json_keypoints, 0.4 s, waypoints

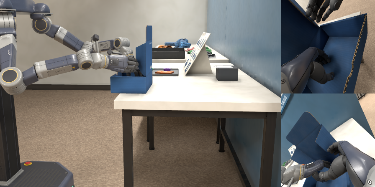R 614 -74 927, 20 96 -21, 98 -21 0, 75, tips 15 1 124, 21 90 125, 4 92 125, -12 93 122, -28 94 107. L 631 32 797, 0 0 -100, -74 67 1, 35, tips 15 -21 124, 21 -70 124, 4 -72 125, -13 -74 122, -27 -76 109. Base. Camera 853 -1531 1090, -12 97 -21, 99 12 -1
{"right": {"points": [589.9, -188.3, 952.1, 567.8, -63.8, 926.8, 660.5, -83.4, 926.5], "thumb": [15.2, 1.2, 124.3], "index": [20.6, 90.4, 125.3], "middle": [4.1, 91.6, 125.2], "ring": [-12.1, 92.8, 121.6], "little": [-27.7, 94.4, 107.3]}, "left": {"points": [631.1, 31.8, 916.8, 610.4, 50.7, 797.0, 650.9, 13.9, 796.7], "thumb": [14.8, -20.9, 123.9], "index": [21.2, -69.6, 124.4], "middle": [4.1, -71.6, 124.6], "ring": [-12.8, -73.7, 121.5], "little": [-27.1, -76.3, 109.5]}, "base": [0.0, 0.0, 0.000]}

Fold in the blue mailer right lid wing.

{"right": {"points": [592.7, -186.8, 951.5, 570.7, -62.2, 926.3, 663.4, -81.8, 926.6], "thumb": [14.5, 0.9, 124.2], "index": [21.1, 89.9, 125.4], "middle": [4.3, 91.2, 124.5], "ring": [-12.2, 92.7, 121.6], "little": [-27.8, 94.4, 107.4]}, "left": {"points": [630.1, 34.2, 903.9, 608.7, 52.1, 783.9, 649.9, 15.0, 783.9], "thumb": [14.8, -22.0, 124.9], "index": [21.2, -71.9, 125.1], "middle": [4.1, -71.9, 125.0], "ring": [-12.8, -73.6, 121.5], "little": [-27.2, -76.7, 109.5]}, "base": [0.3, 0.0, 0.000]}
